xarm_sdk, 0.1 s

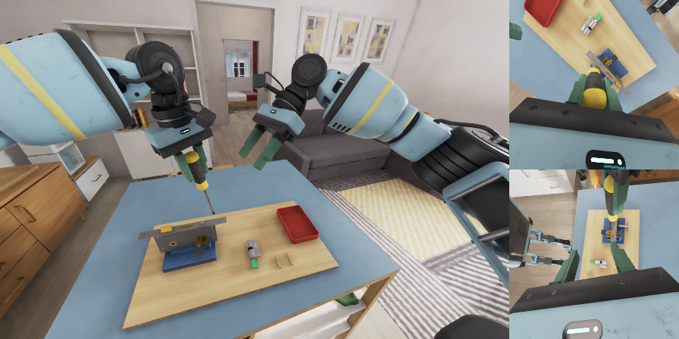R 526 -124 337, -15 65 -74, 97 23 1, 58. L 558 -1 303, 5 -15 -99, -48 87 -15, 29. Base. Camera 195 -27 508, 82 -26 -51, -30 -95 0
right.set_servo_cartesian([525.6, -124.3, 336.7, 179.5, -42.1, 103.3])
right.set_gripper_position(447)
left.set_servo_cartesian([557.9, -0.6, 302.8, -171.3, -1.7, -151.4])
left.set_gripper_position(223)
base.move(0.0, 0.0, 0.0)

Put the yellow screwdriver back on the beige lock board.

right.set_servo_cartesian([525.5, -124.3, 336.6, 179.5, -42.0, 103.3])
left.set_servo_cartesian([551.2, -6.8, 297.6, -166.0, 2.5, -174.9])
left.set_gripper_position(0)
base.move(-0.1, 0.0, 0.0)
